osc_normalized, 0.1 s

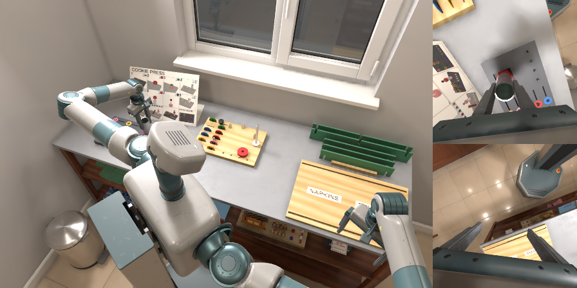R 469 -392 333, 0 0 -100, 0 100 0, 128. L 260 752 110, 0 0 -100, -96 -28 0, 47. Base. Camera -101 -451 1330, 36 53 -77, 80 -60 -4

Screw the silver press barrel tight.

[0.000, 0.000, 0.000, 0.000, 0.000, 0.000, -1.00, 0.003, 0.002, -0.003, 0.000, 0.000, -0.280, 0.42, 0.000, 0.000, 0.000]
